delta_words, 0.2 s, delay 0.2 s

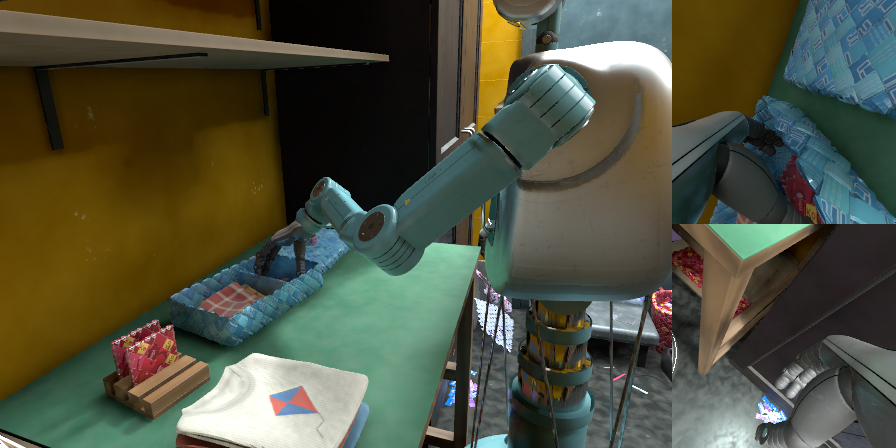R 472 525 1291, 32 94 -13, -87 34 36, 42, tips 15 18 124, 21 75 126, 4 75 125. L -146 423 974, -22 91 -34, 84 0 -54, 96, tips 15 13 123, 21 -106 124, 4 -106 126. Base. Camera 1258, -1 30 96, 100 5 0

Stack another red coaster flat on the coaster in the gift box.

R right 0t500500500i500500500m500500500 L left 2 up 74 near 18 tipaway 4 ccw 3 tipleft 1t500499501i500500500m500500500 B500500500
